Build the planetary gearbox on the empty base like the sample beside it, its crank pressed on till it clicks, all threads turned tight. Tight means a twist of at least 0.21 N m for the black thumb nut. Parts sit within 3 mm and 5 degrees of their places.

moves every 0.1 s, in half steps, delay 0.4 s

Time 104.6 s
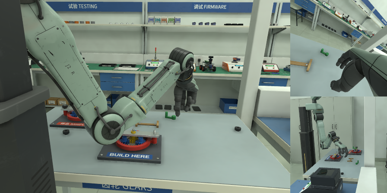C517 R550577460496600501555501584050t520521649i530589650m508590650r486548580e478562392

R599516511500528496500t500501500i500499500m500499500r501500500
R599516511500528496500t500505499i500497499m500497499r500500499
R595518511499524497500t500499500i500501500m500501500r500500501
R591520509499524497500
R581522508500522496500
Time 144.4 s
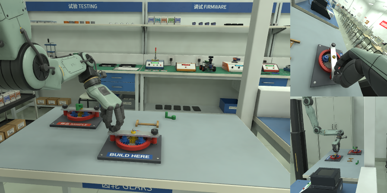C517 R473584430502600502576500435018t519537648i531573650m508575649r487552567e438516361

Ri500501500
Rt501497500i500503500m500503500
Ri500503500
Rt500498500
Rt499500500i500503500r500498504
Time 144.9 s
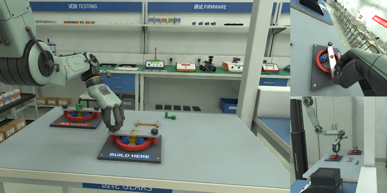C517 R473584430501600502573500432022t520534649i532575650m508577650r487552567e438515362

Rt500499500i499503500m500502500r500497507
R501502498497500501500t500496500i499505500m500504500r500497509
R504504497495490502500r500499507
R503502499497464501500r500500505
R500502500500438500500t500499500r500500503
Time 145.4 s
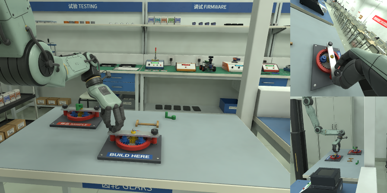C517 R473584430501600502573500432028t520532649i532580650m508580650r487550571e438515362

R498500499502420501500r500500502
R498500499502410501500
R500500500501414498500r500500501
R500500500501420498500
R500500500502422501500
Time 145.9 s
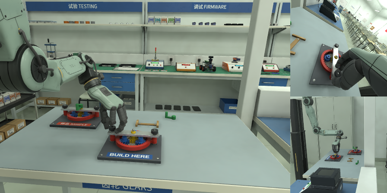C517 R473584430500600500595500468036t520528649i531583650m508583650r487548579e436518351

R500498500502428501500
R500498500503438499500
R499498502503462499500
R499500502503486499500
R499500502
